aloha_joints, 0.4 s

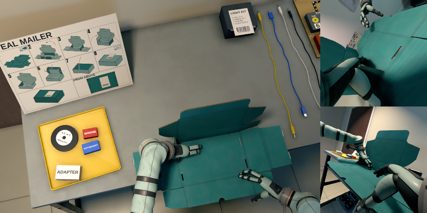R joints -13 25 -17 115 80 -36 -14, 345 -118 824, 18 66 -73, 86 26 44, 81, tips 13 -11 103, 18 89 104, 3 89 105. L joints 38 14 -19 68 83 -87 -51, 521 76 797, 19 -2 -98, 4 100 -1, 81, tips 11 32 89, 17 -110 89, 3 -112 90. Torso joints 285. Base. Camera 219 216 2143, 34 -8 -94, -23 -97 0
[0.668, 0.245, -0.338, 1.195, 1.440, -1.517, -0.887, 1.00, 0.011, 0.032, 0.089, 0.017, -0.110, 0.089, 0.003, -0.112, 0.090, -0.230, 0.434, -0.288, 2.006, 1.390, -0.633, -0.246, 1.00, 0.013, -0.011, 0.103, 0.018, 0.089, 0.104, 0.003, 0.089, 0.105, 0.285, 0.000, 0.000, 0.000]

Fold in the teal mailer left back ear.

[0.666, 0.238, -0.337, 1.166, 1.436, -1.504, -0.909, 1.00, 0.018, 0.031, 0.090, 0.020, -0.108, 0.090, 0.006, -0.108, 0.093, -0.277, 0.466, -0.328, 2.036, 1.444, -0.575, -0.636, 1.00, 0.012, -0.010, 0.103, 0.018, 0.089, 0.104, 0.003, 0.089, 0.105, 0.285, 0.000, 0.000, 0.000]
